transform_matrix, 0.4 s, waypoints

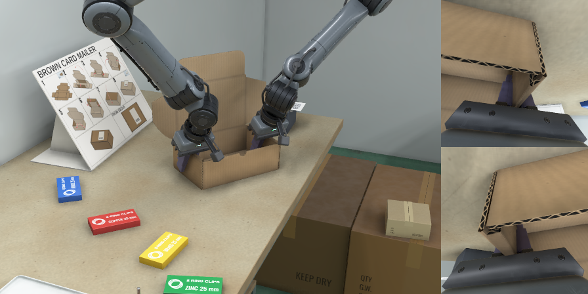R 385 -81 825, 45 -1 -89, 2 100 0, 13. L 390 153 833, 47 -1 -88, 2 100 0, 13. Base. Camera -870 853 1517, 77 -50 -40, -54 -84 1
right matrix: -0.892 0.021 0.452 0.385 0.020 1.000 -0.006 -0.081 -0.452 0.004 -0.892 0.825; gripper: 0.013
left matrix: -0.881 0.020 0.473 0.390 0.017 1.000 -0.010 0.153 -0.473 -0.001 -0.881 0.833; gripper: 0.013
base: 0.000 0.000 0.000

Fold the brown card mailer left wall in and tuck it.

right matrix: -0.881 0.012 0.473 0.384 0.015 1.000 0.003 -0.083 -0.473 0.010 -0.881 0.822; gripper: 0.010
left matrix: -0.881 0.020 0.472 0.389 0.018 1.000 -0.009 0.153 -0.472 0.000 -0.881 0.816; gripper: 0.010
